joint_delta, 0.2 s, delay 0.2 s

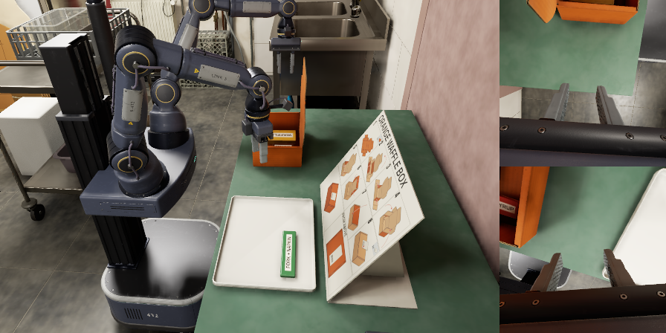R joints -23 22 -9 97 -18 67 -3, 446 -153 117, 1 0 -100, 43 -90 0, 56. L joints 14 25 2 66 -5 88 -102, 506 341 184, 0 -26 -96, -100 0 0, 36. Torso joints 379. Base. Camera 546 -1113 744, -11 81 -57, 99 11 -4

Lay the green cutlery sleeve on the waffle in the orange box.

R661505505446489500112500 B500500500
